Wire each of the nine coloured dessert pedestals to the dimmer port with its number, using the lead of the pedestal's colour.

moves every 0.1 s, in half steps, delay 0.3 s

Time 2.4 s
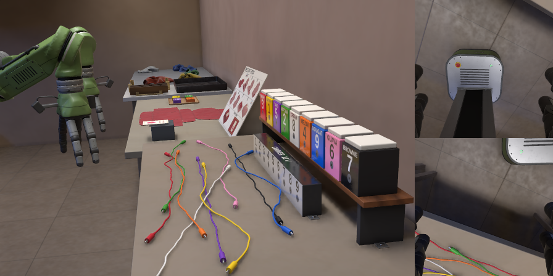C514 R420572509500600500449500586126t518426647i518574647m482574647r482426647e348532526 L406572591500600500551500414126t518574647i518426647m482426647r482574647e331524604

R497498500 L497498500
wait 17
R497500502 L498500501500498500500t500499500i500501500m500501500r500499500
R499500508500502500500t500506500i500494500m500494500r500506500 L498500501500486500500t500498501i500502501m500502501r500498501
R504498515499504498500t500512500i500489500m500489500r500511500 L497498500499470498500t500489504i500517505m500517505r500483505
R508498527499506498500i500489500m500489500r500511500e499498496 L497498500499448498500t500498500i500502500m500502500r500498500
R511498537500508500500t500509499i500489499m500489499r500511499e502494493 L496500501500430500500t500491502i500514503m500514503r500486503
R512500546502508499500t500506500i500489500m500489500r500511500e505492494 L498498501500416500500t500477503i500534503m500534503r500466503
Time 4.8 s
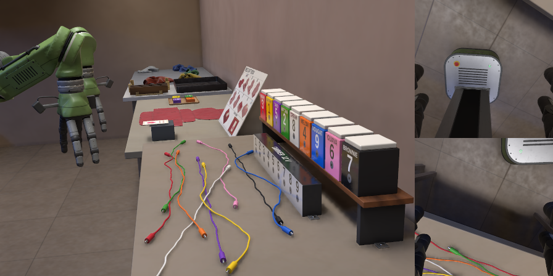C514 R420572511500600500450500586120t518432647i518568647m482568647r482432647e348533526 L406572591500600500561500420126t518571648i518429648m482429648r482571648e331524605

R514502552502510499500t500506500i500489500m500489500r500511500e510496493 L498500501500406500500t500501499i500499499m500499499r500501499
R517500558502512499500t500506500i500488500m500488500r500512500 L498500501500400500500t500509497i500487496m500487496r500513496
R519498558500514500500t500507500i500489499m500489499r500511499 L497498500500398500500
R518500557500514500500t500507500i500489494m500489494r500511494 L497498500500398500500
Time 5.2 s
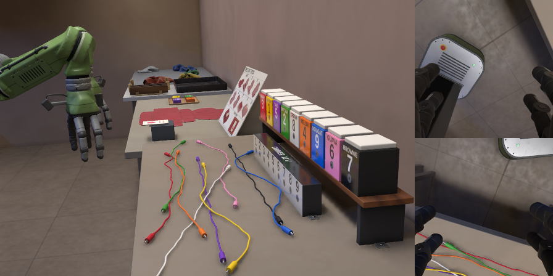C514 R423572520500600500456500590096t518442647i518554647m482554647r482446647e349532525 L406572591500600500595500469084t518554651i518453652m482453652r482547652e331527604

R517500558502512499500t500508500i500488489m500488489r500512489e522496499 L497500500500400500500
R515500559502512499500t500508498i500487485m500487485r500513485e523498500 L497500500500400500500e502504499
R513500560502512499500t500509495i500489489m500489489r500511489 L497498500500400500500
R511500560502512499500t500509492i500490494m500490494r500510494 L496500501498398501500
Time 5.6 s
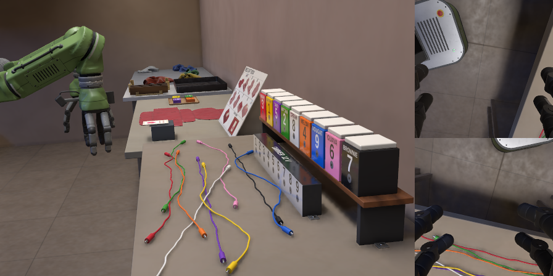C514 R427572533500600499465501594073t518451647i518540642m482540642r482460642e354532524 L406572591500600500590500543123t518570647i518431647m482431647r482569647e332530604

R508498560502512499500t500510488i500490498m500490498r500510498 L498498501498400501500
R506500561503512500500t500512488i500494499m500494499r500506499 L498500501500410500500
R503500560503512500500t500510492i500494500m500494500r500506500e520494510 L497500500500422500500
R496500561500512500500t500508496i500496500m500496500r500504500e516494511 L497498500500436500500
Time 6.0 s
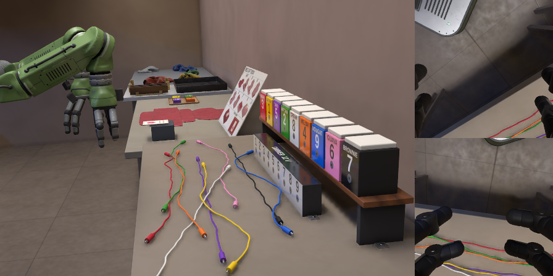C514 R430573546500600499474501596048t518463639i518526631m482526631r482474631e360533525 L405572591500600500537500593124t518570647i518430647m482430647r482570647e333532604

R489500558500512500500t500506499 L494498502500450500500
R481500557502512499500t500505500 L485500514500466500500
R474500555502514499500t500506500r500501500 L475500527500478500500e473498511
R464502548502514499500t500505498i500493497m500493497r500507497 L457504543500478500500e452492516
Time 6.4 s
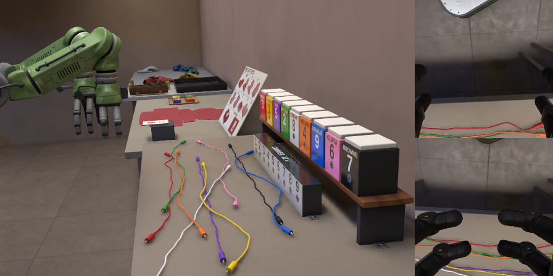C514 R430573559500600499483501598030t518474630i518521631m482521631r482479631e364533527 L405572591500600500488500599124t518570647i518430647m482430647r482570647e333534604

R454502542502512499500t500501500i500499500m500499500r500501500 L442504559500470500500e437496520
R445502534501512502500t500502499i500495498m500495498r500505498 L434506565500466500500
R441500525501512502500t500500501i500503501m500503501r500497501 L434506568500464500500
R441502515500512500500t500501501 L434506568500464500500e434498510
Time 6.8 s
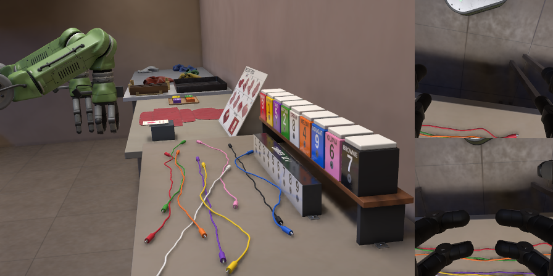C514 R423574570501600499492501600021t518480629i518517629m482517629r482484629e362534528 L397572600500600500469500595124t518570647i518430647m482430647r482570647e324533607

R442502509500512500500 L435506567501464502500
R446502506501510502500 L437506566501466502500
R457502503501508502500 L442504562501466502500
R470500503500506500500 L454504548501474502500
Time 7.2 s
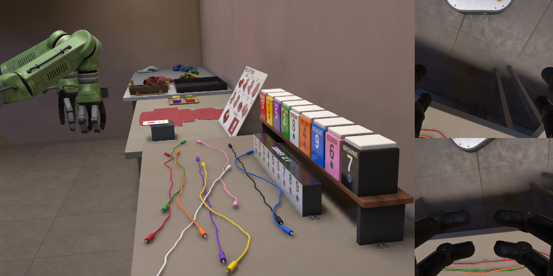C514 R410574574501600499502501600023t518480631i518519630m482519630r482481630e357535524 L383574615501600499444501583124t518570647i518430647m482430647r482570647e309534609

R478500501500504500500 L467504533503482500500
R488500501 L482502516
L494500505
hold
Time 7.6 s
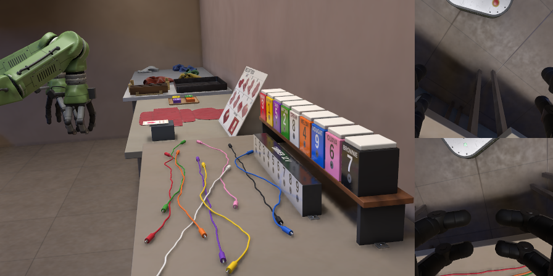C514 R403575574501600499507501600023t518481631i518519630m482519630r482481630e354536520 L373575625501600499429501570124t518570647i518430647m482430647r482570647e301534607

hold
R499504498e499502498 L500504500e503504500
R499516498e499514498 L500516500e503516500
R499532498e499528498 L499532498e500528500
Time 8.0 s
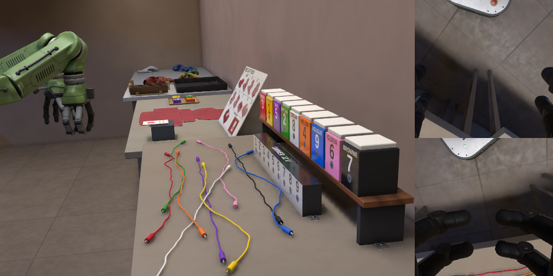C514 R403575575500600500507500600023t518481631i518519630m482519630r482481630e354536520 L372575626501600500428500570124t518570647i518430647m482430647r482570647e300534607

R499542498e499536498 L499540498e497534500
R499542498e499536498 L499540498e499536498
R498536501e500536500 L497536500e500536500
R498532501e500536500 L497534500e500536500
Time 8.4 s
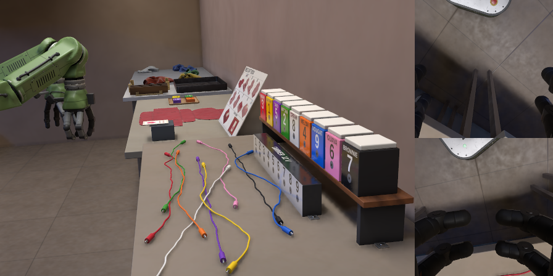C514 R403581574500600500507500600023t518481631i518519630m482519630r482481630e353541520 L372581626500600500429500570124t518570647i518430647m482430647r482570647e300540607

R499532498e500536500 L499534498e500536500
R499530498e500534500 L499530498e503534500
R499520498e503528500 L500520500e506528501
hold
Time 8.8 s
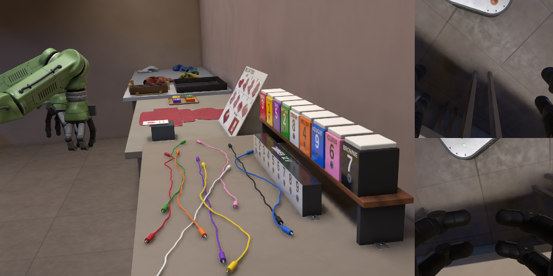C514 R403589574500600500507500600023t518481631i518519630m482519630r482481630e354549520 L372589626500600500429500570124t518570647i518430647m482430647r482570647e300548607

hold
hold
L497500500
hold
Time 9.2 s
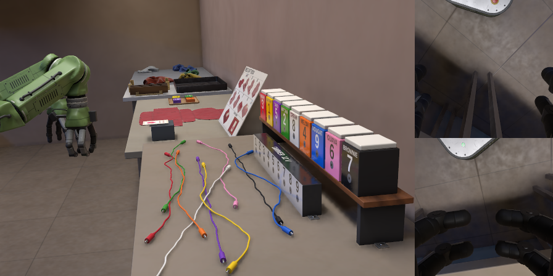C514 R403591574500600500507500600023t518481631i518519630m482519630r482481630e354552520 L372591626500600500429500570124t518570647i518430647m482430647r482570647e301551607

B502499499
B507497496
B515493491
R503502500 B523489487
B531484482
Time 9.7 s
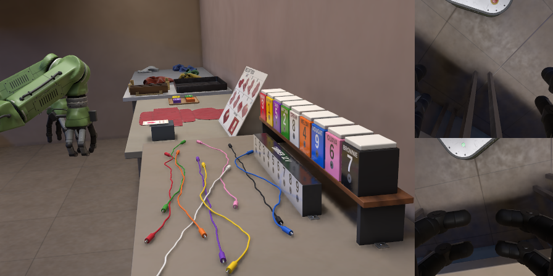C514 R404591574501600500507500600023t518481631i518519630m482519630r482481630e355552520 L373591626501600500429500570124t518570647i518430647m482430647r482570647e302551608

B538481478
B544478475
B549476472
B553473469
